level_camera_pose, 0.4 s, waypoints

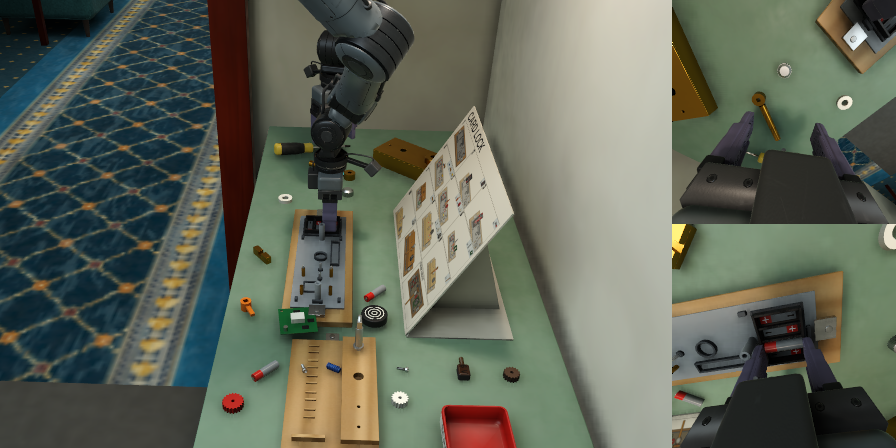R 4 805 1266, 0 100 0, 1 0 100, 49. L 11 717 1483, 0 100 0, -88 0 -48, 77. Base. Camera 849, 1 54 84, 100 -2 0
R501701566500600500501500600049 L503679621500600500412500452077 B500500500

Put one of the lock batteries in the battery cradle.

R501700566500600500503500600064
